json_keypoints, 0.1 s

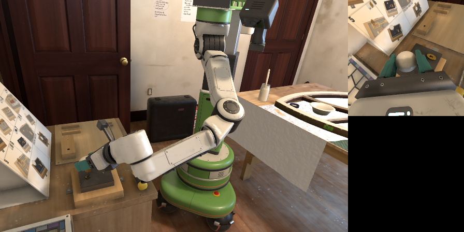R 875 -228 110, -7 -83 -56, -100 8 0, 50. Base. Camera 1368 221 592, -85 -29 -43, -36 93 8
{"arm": {"points": [882.5, -128.5, 177.2, 909.7, -230.4, 109.9, 839.5, -224.9, 110.1]}, "base": [0.0, 0.0, 0.000]}

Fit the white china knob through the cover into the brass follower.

{"arm": {"points": [883.1, -129.4, 175.7, 905.4, -230.9, 108.5, 845.0, -226.2, 108.7]}}
